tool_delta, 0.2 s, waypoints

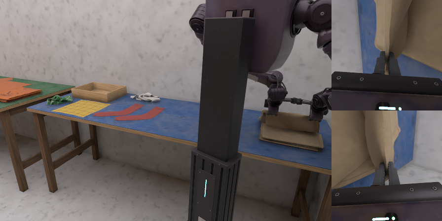R 766 440 1095, 29 70 65, 28 -71 64, 7. L 592 439 1173, 29 70 65, -28 72 -64, 7. Base. Camera 576, 0 35 94, 100 0 0

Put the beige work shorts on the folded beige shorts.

R501473498499500500499 L499527497501499500498 B500500500
